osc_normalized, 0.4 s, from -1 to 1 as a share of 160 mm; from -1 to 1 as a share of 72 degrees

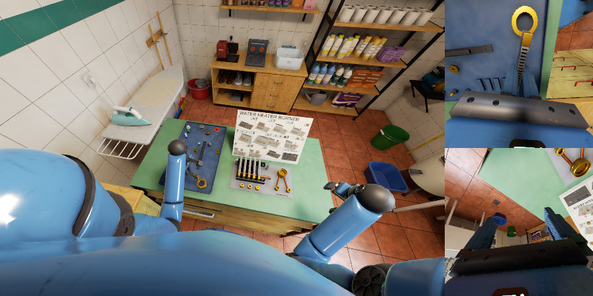R 389 -410 1107, 37 -23 -90, 53 85 0, 94. L 401 282 979, 0 1 -100, -98 21 1, 11. Base. Camera 100 16 1718, 55 13 -82, 23 -97 0

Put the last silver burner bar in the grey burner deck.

[0.000, 0.000, 0.000, 0.000, 0.000, 0.000, -1.00, 0.231, -0.709, 0.028, 0.000, -0.001, -0.286, 1.00, 0.000, 0.000, 0.000]
